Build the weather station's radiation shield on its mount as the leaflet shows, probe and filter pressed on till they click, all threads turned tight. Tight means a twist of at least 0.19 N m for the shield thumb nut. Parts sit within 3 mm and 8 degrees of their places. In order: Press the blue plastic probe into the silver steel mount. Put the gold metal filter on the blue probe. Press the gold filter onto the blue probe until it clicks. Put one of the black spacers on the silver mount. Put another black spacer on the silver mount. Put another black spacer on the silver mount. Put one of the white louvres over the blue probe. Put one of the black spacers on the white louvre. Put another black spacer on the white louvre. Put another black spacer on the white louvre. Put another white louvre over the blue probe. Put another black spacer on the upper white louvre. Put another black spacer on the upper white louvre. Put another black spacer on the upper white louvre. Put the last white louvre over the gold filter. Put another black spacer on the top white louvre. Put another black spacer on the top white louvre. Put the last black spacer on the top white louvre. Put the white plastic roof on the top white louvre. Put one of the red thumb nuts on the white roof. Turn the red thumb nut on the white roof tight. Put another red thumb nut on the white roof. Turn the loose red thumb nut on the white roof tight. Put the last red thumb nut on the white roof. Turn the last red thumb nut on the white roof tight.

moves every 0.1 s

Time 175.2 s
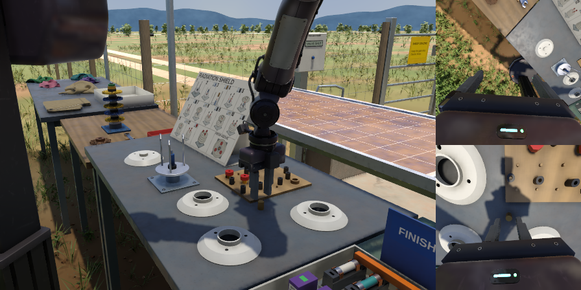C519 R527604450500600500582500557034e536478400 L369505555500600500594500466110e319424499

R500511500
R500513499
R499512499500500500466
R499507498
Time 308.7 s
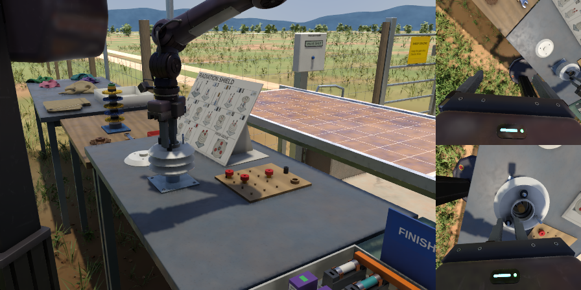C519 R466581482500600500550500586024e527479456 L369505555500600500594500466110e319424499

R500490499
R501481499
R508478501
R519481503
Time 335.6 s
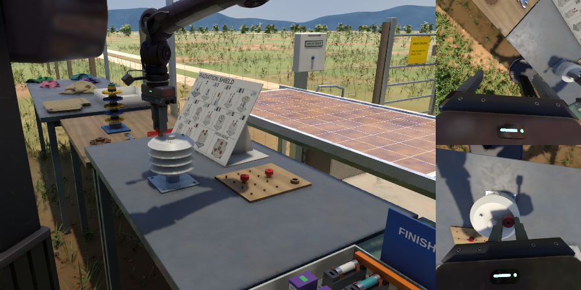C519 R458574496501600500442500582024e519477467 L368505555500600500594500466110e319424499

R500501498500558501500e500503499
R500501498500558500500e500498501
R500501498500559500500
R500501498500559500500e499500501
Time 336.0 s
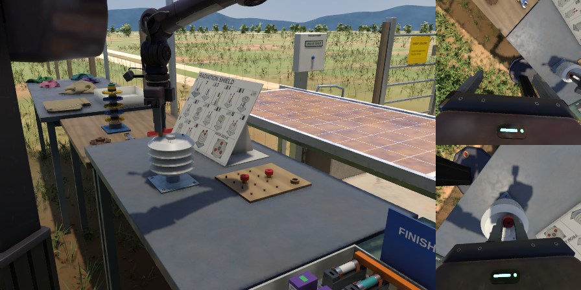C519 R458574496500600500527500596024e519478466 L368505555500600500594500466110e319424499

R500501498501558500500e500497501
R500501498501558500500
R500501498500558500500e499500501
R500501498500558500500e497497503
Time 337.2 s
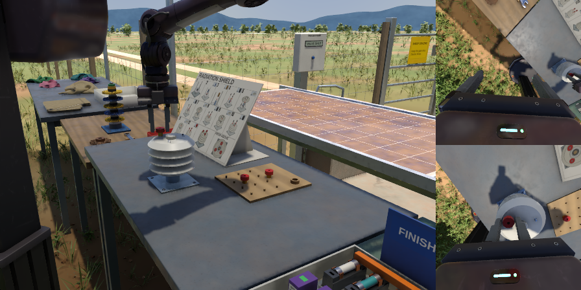C519 R458574496500600500597500525031e519477467 L368505555500600500594500466110e319424499

R501500499501442500500e497487504
R501500499500442500500
R500499499500442500500
R500499499500442500500
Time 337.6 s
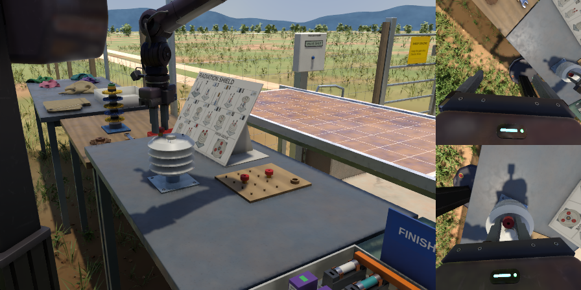C519 R458574496500600500542500591031e518472468 L368505555500600500594500466110e319424499

R500500498500442500500e495488505
R500499499500442500500
R500499499500442500500e494487505
R500500499500442500500
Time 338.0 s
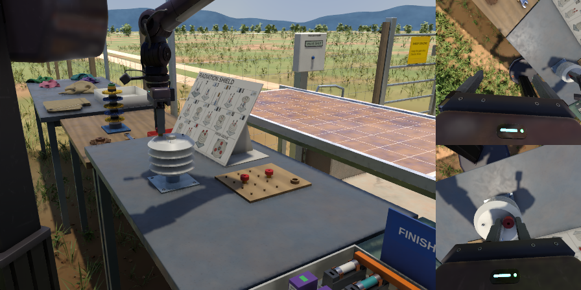C519 R458574496500600500456500590031e515467471 L368505555500600500594500466110e319424499

R501499498500442500500e493486505
R501499498500442500500
R500499499500442500500e496495503
R500500499500442500500
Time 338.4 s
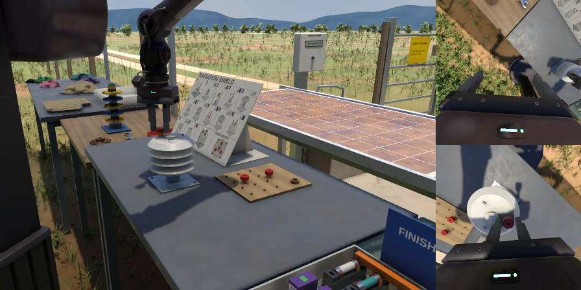C519 R458574496501600500402501522031e513462472 L368505555500600500594500466110e319424499

R501500498500442501500e501502499
R501499498500442501500
R501500499500442500500e501501500
R500500499501442500500
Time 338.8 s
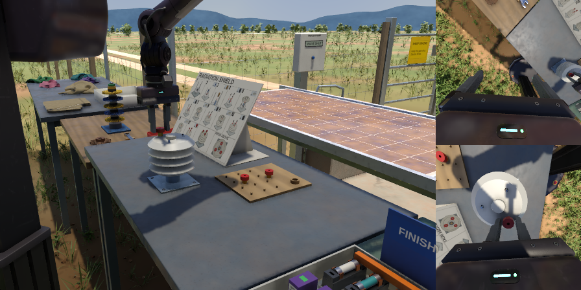C519 R458574496500600500422500438031e513461472 L368505555500600500594500466110e319423499

R500500499500442500500e502502499
R500499499500442500500
R500499498500442500500e500499500
R501499499500442500500e501502500
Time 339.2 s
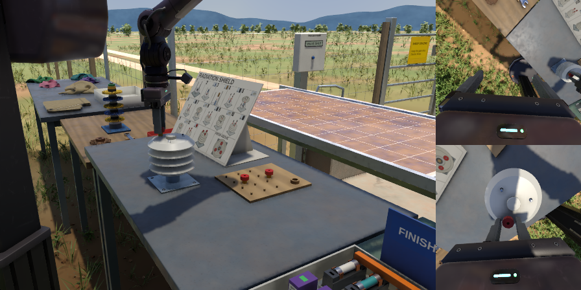C519 R458574496500600500499500400031e513461472 L368505555500600500594500466110e319424499

R501500499500446500469
R501500499500467500500
R500499498500489500500
hold
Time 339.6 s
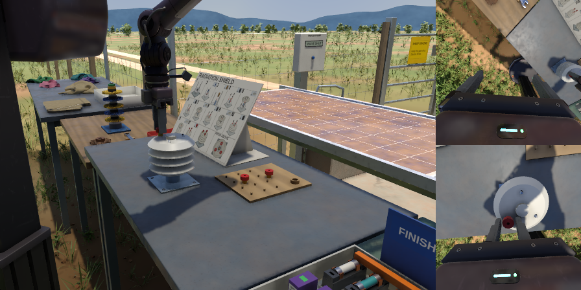C519 R458574496500600500549500413031e512460473 L368505555500600500594500466110e319424499

hold
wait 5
R502500498
hold
hold
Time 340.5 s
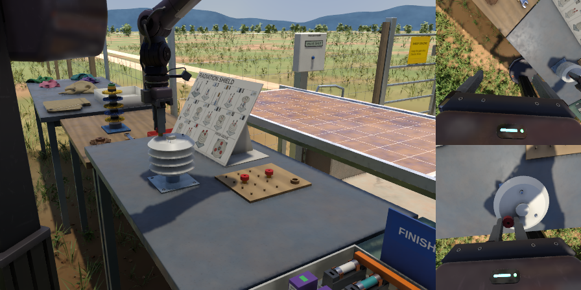C519 R458574496500600500548500413023e512460473 L368505556500600500594500466110e319423499

R502500498500524500500
R502500498500549500500
R502500498500558500500
R502500498500559500500
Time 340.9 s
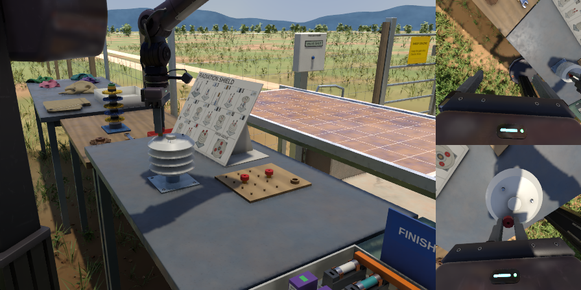C519 R458574496500600500481500402023e515465471 L368505556500600500594500466110e319423499

R502500498500559500500e504512497
R502500498500559500500
R502500497500558500500
R502500497500558500500
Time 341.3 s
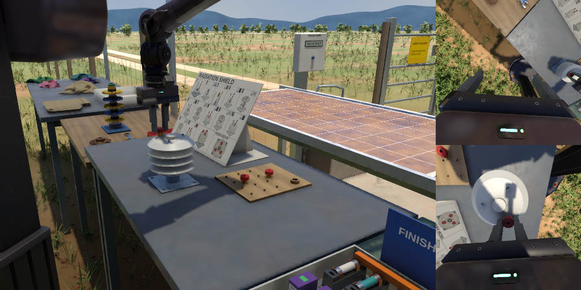C519 R458574496500600500412500453023e517470469 L368505556500600500594500466110e319424499

R501500497500559500500
R501500497500559500500e503510497
R501500497500559500500
R501500497500559500500
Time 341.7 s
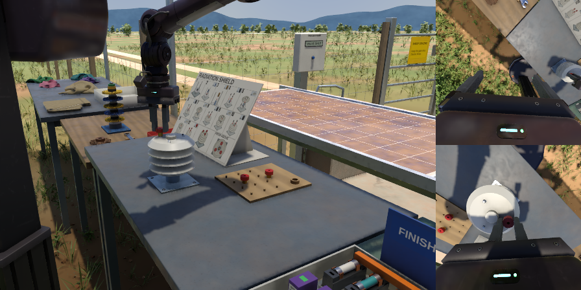C519 R458574496500600500408500539023e519475467 L368505556500600500594500466110e319423499

R501500497500559500500
R501500497500558500500e501503499
R500500497500558500500e499497502
R500500497500558500500
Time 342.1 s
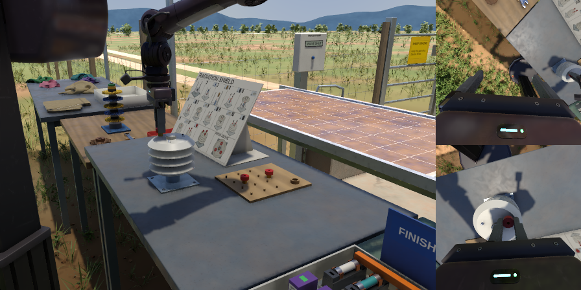C519 R458574496500600500472500596023e519477467 L368505555500600500594500466110e319424499

R500500498500558500500e499501501
R500500498500558500500e497497503
R500500498500558500500
R500500498500558500500e499500501
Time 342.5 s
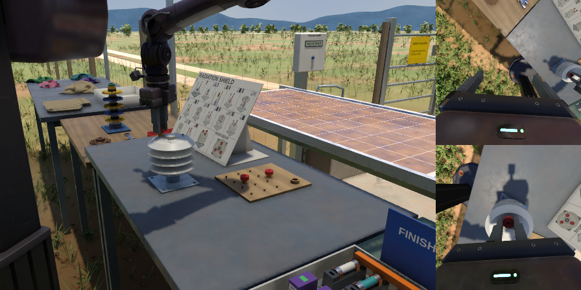C519 R458575496500600500557500582023e520478466 L368505555500600500594500466110e319424499

R500500498500558500500e500498501
R500500498500558500500
R500500499500559500500e501509498
R501500499500555500510
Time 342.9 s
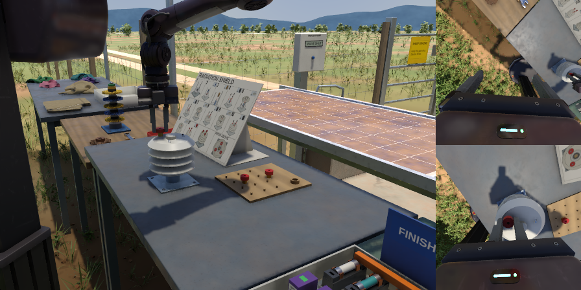C519 R458575496500600500600500507023e520480466 L368505555500600500594500466110e319424499

R501500499500534500508
hold
hold
hold
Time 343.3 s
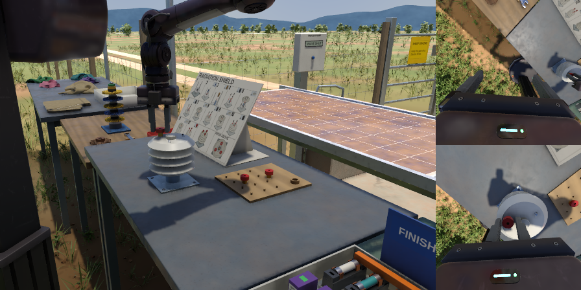C519 R458575496500600500599500488031e520481465 L368505555500600500594500466110e319424499

hold
R500499498500496500500
R500499498500475500500
R500499499500453500500e498491504
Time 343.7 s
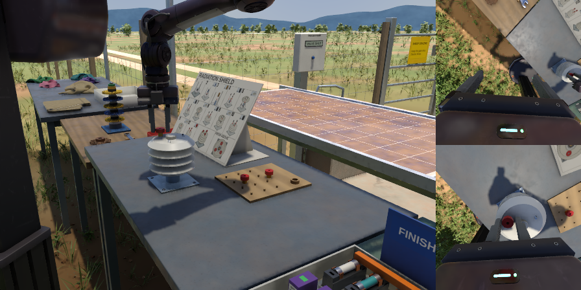C519 R458575496500600500599500515031e520481465 L368505555500600500594500466110e319424499

R500499499500444500500
R500499499500443500500
R500500499500442500500e498490504
R500500499500441500500
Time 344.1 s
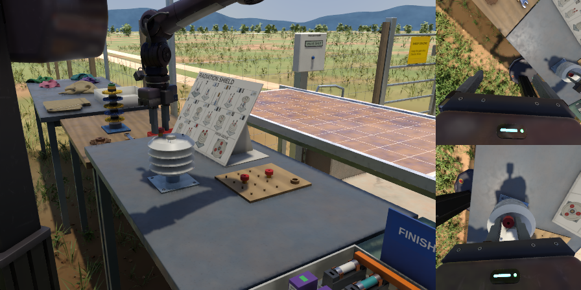C519 R458575496500600500551500586031e519476467 L368505555500600500594500466110e319424499

R500499499500442500500e497487505
R500499498500443500500
R500499499500442500500
R501499499500442500500e496487504
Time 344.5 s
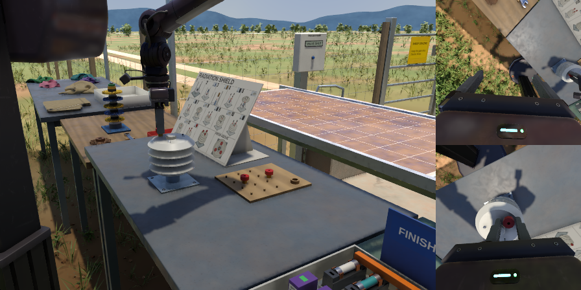C519 R458575496500600500466500594031e517471469 L368505555500600500594500466110e319424499

R501499499500442501500
R500500498500442500500e494487505
R500500498500442500500
R500499499500442500500
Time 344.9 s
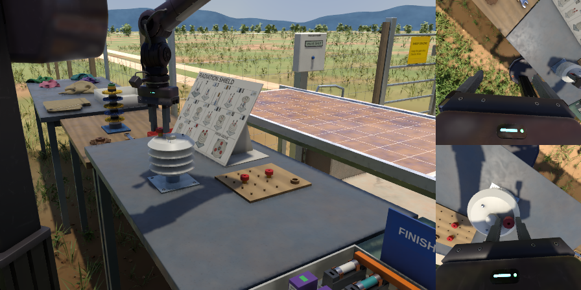C519 R458575496500600500406500533031e515465471 L368505555500600500594500466110e319424499

R501499499500442500500e494486504
R501499498500442500500e497494502
R500500498500442500500
R500500498500442501500e500500500
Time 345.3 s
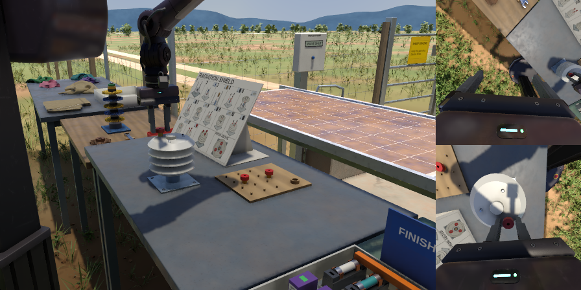C519 R458575496501600500415500447031e513462472 L368505555500600500594500466110e319424499

R501499499500442501500e501500499
R501500499500442500500e501502500
R500500499500441500500e499501501
R500499499500442500500e497498502
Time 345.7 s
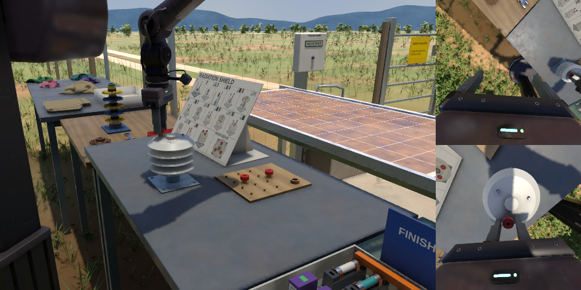C519 R458575496500600500488500401031e513462472 L368505555500600500594500466110e319424499

R500499499500442500500e499500501
R500499499500446500469
R501500498500467500500
hold
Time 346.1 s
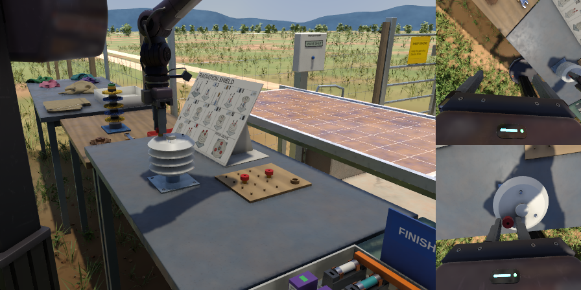C519 R458575496500600500548500412030e512460473 L368505555500600500594500466110e319424499

R501500499500498500500
hold
hold
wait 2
R501500498500525500500
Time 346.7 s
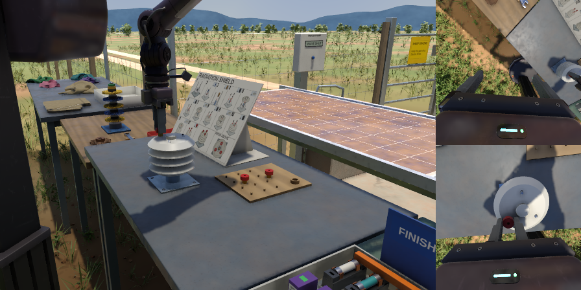C519 R458575496500600500549500413024e512460473 L368505555500600500594500466110e319424499

R501500498500550500500
R501500498500558500500
R501500498500558500500
R501500498500558500500
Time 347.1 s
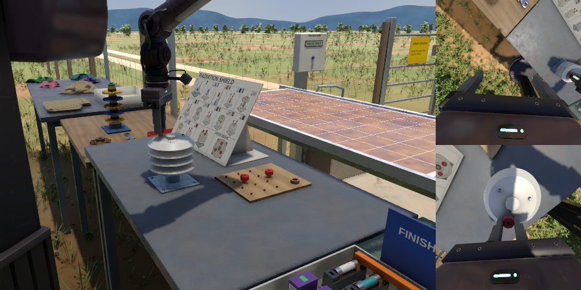C519 R458575496500600500470500405024e516467471 L368505556500600500594500466110e319424499

R501500498500558500500e505511496 Le503500502
R501500498500558500500
R501500498500558500500
R501500498500558500500
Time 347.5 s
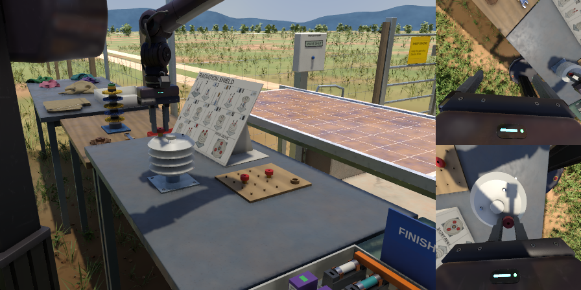C519 R458575496500600500407500464024e518472469 L368505556500600500594500466110e319424499

R501500498500558500500e503509497
R501500498500558500500
R501500498500558500500
R501500498500558500500
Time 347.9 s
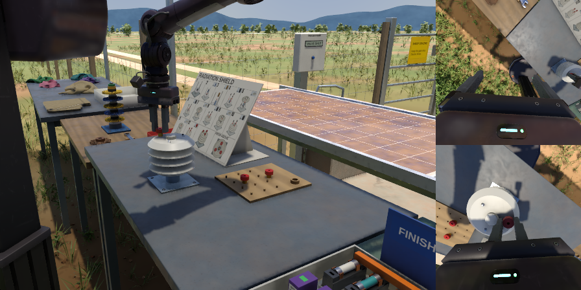C519 R458575496500600500413500549024e519477467 L368505556500600500594500466110e319423499

R501500498500558500500e500502500
R501500498500558500500e499496502
R501500498500558500500
R501500498500558500500e499499501
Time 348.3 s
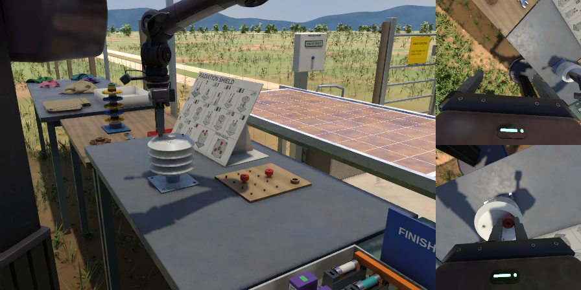C519 R458575496500600500483500599024e520478466 L368505556500600500594500466110e319424499

R501500498500558500500
R501500498500558500500e500502500
R501500498500558500500e497497503
R501500498500558500500
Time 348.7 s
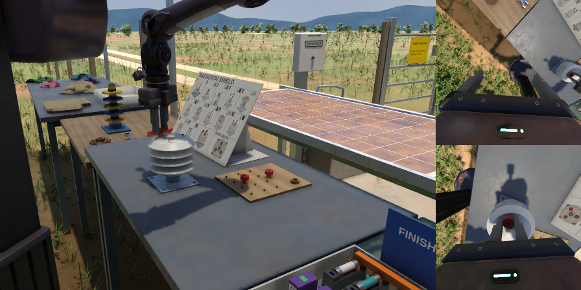C519 R458575496500600500566500575024e519478466 L368505555500600500594500466110e319424499

R501500498500558500500e500506499
R501500498500558500500
R501500498500554500510
R501499498500533500507
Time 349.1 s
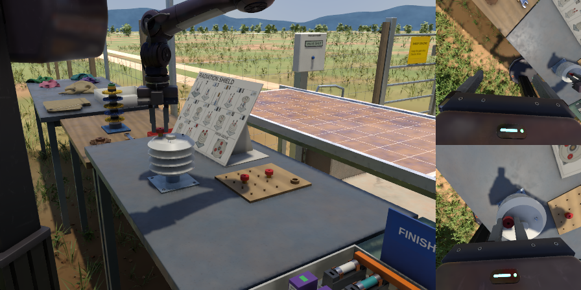C519 R458575496500600500600500498024e520481465 L368505556500600500594500466110e319424499

R501499498500512500500
hold
hold
hold
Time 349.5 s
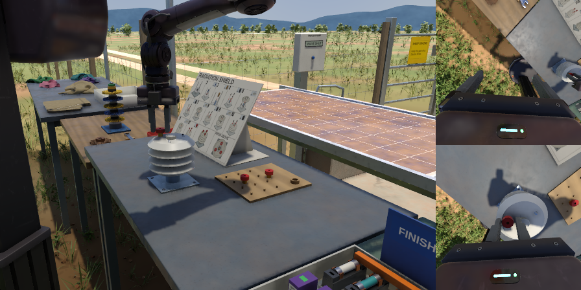C519 R458575496500600500599500487031e520482465 L368505555500600500594500466110e319424499

R500500499500495500500
R500500499500475500500e498491504
R500499499500453500500e496478508
R500499499500444500500e495479508
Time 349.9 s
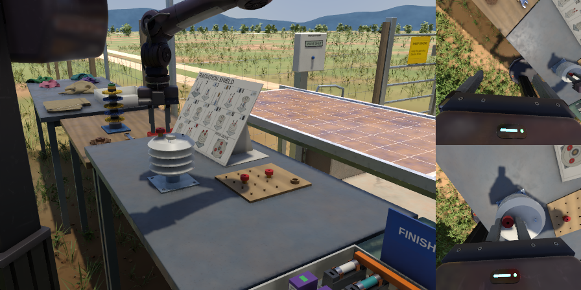C519 R458575496500600500597500525031e519477467 L369505556500600500594500466110e319424499

R500499499500442500500
R500500499500442500500
R500499499500442500500
R501500499500442500500
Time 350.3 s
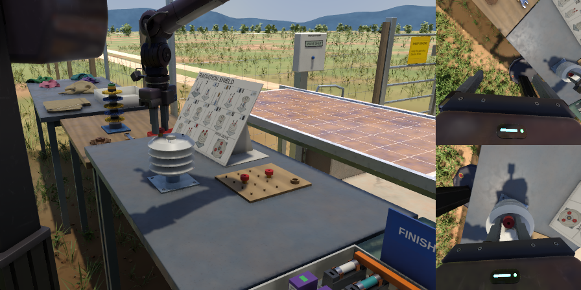C519 R458575496500600500542500591031e518473468 L368505555500600500594500466110e319424499

R501500499500442500500
R500499498500442500500e496487504
R500499498500442500500
R500499499500442500500e494487505
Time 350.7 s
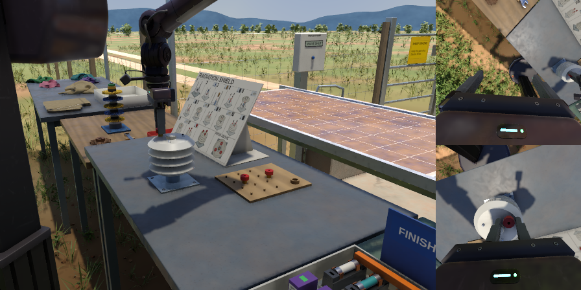C519 R458575496500600500456500590031e516468470 L368505555500600500594500466110e319424499

R500500499500442500500
R500499499500442500500e493486505
R501499498500442500500
R501499498500442501500e496493502
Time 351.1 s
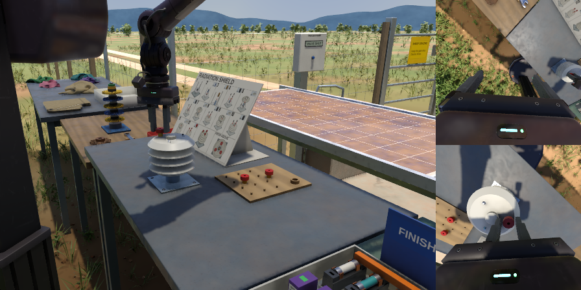C519 R458575496501600500403501522031e513462472 L368505555500600500594500466110e319424499

R500500499500442501500e502502499
R500500499500442500500
R501500498500442500500e502503499
R501499499500442500500
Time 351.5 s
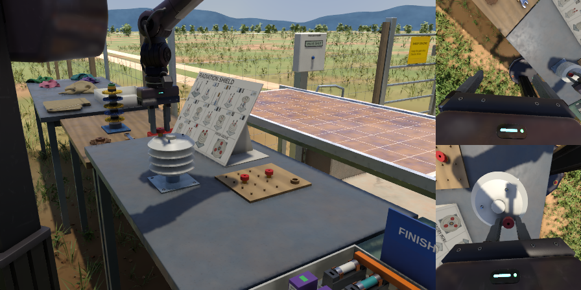C519 R458575496500600500422500438031e513462472 L368505555500600500594500466110e319424499

R500500498500442500500e501501500
R500499499500442500500
R500500499500442500500e501502500
R500499499500442500500
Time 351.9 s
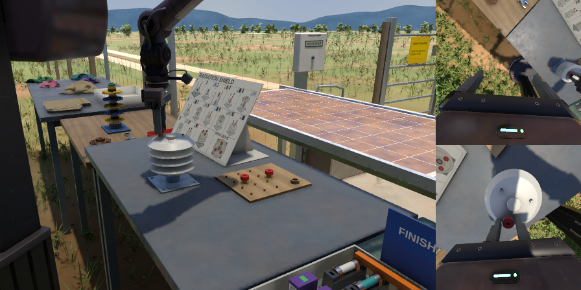C519 R458575496501600500499500400031e513462472 L368505555500600500594500466110e319423499

R501500498500446501469
R501499499500467501500
R500499499500489500500
hold
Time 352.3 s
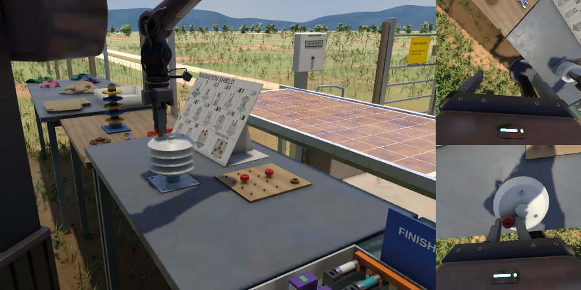C519 R458575496500600500549500413031e512459473 L368505555500600500594500466110e319423499

hold
R501500498
hold
hold
R501500498500525500500
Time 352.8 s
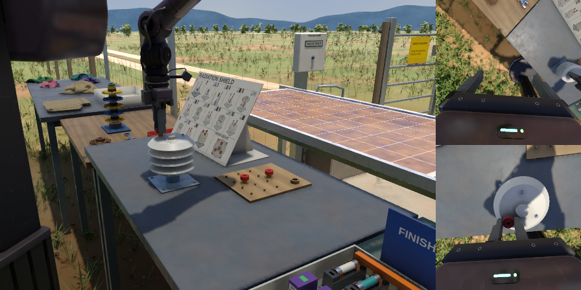C519 R458575496500600500549500413025e512460473 L368505556500600500594500466110e319423499

R501500498500549500500
R501500498500557500500
R501500498500558500500
R501500498500558500500
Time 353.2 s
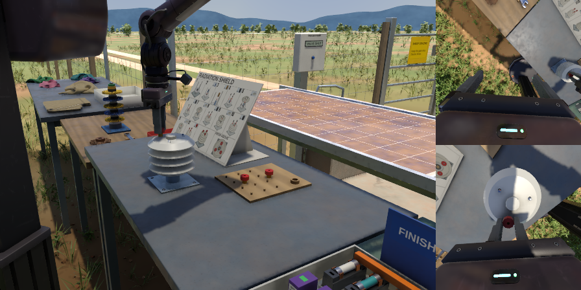C519 R458575496500600500470500405025e515466471 L368505556500600500594500466110e319423499

R501500498500558500500
R501500498500558500500e503512497
R501500498500558500500
R501500498500558500500
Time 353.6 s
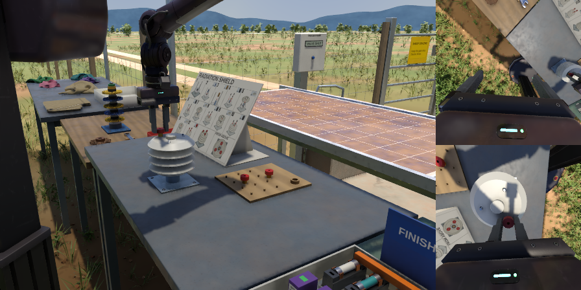C519 R458575496500600500407500463025e518472469 L368505556500600500594500466110e319424499

R501500498500558500500
R501500498500558500500e501510498
R501500498500558500500
R501500498500558500500
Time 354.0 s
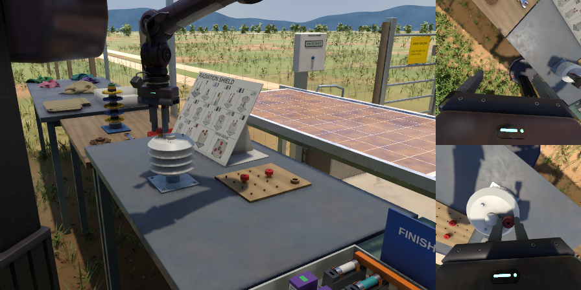C519 R458575496500600500413500549025e519477467 L368505555500600500594500466110e319424499

R501500498500558500500e502509497
R501500498500558500500e499500501
R501500498500558500500e498498502
R501500498500558500500e499500501
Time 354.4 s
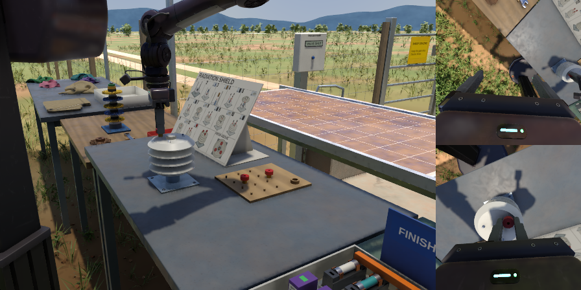C519 R458575496500600500483500599025e519478466 L368505555500600500594500466110e319424499

R501500498500558500500e498498502
R501500498500558500500
R501500498500558500500e501499500
R501500498500558500500e498498502
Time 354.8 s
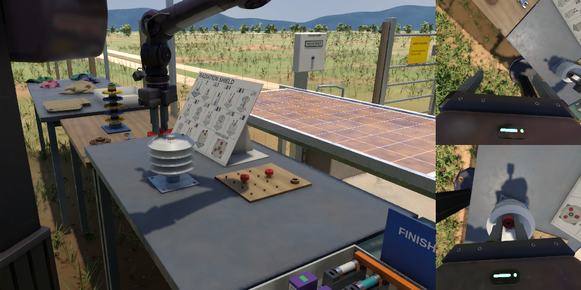C519 R458575496500600500566500575025e519478466 L368505556500600500594500466110e319424499

R501500498500558500500
R501500498500559500500e501507498
R501500498500554500510
R501500498500533500507
